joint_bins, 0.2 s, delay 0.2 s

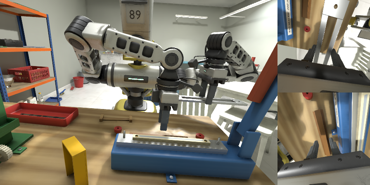R joints 127 -6 -106 84 -50 77 -10, 353 106 65, 0 0 -100, 100 0 0, 36. L joints 146 76 -105 132 -52 110 -29, 249 281 126, 0 0 -100, -100 -1 0, 49. Torso joints 220. Base. Camera 742 23 295, -95 -1 -32, -3 100 7

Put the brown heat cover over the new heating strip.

123 127 124 132 124 121 131 84 128 128 128 128 128 128 128 91 128 128 128 128
